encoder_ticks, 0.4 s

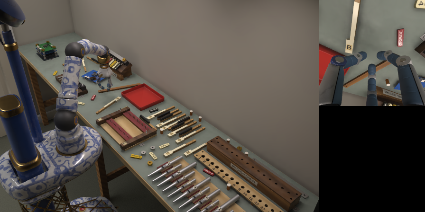R joints -44 35 -7 86 7 58 -59, 457 343 91, 0 4 -100, -7 100 4, 26, tips 0 -21 147, 18 10 146, -18 11 147. Torso joints 518. Base. Camera -312 -1283 1153, 48 67 -57, 80 -60 -2
1543,2442,1972,3027,2127,2710,1379,26,0,-21,147,18,10,146,-18,11,147,518,0,0,2048

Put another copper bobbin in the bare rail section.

1595,2428,1972,3052,2113,2692,1305,26,0,-21,147,18,10,146,-18,11,147,518,0,0,2048
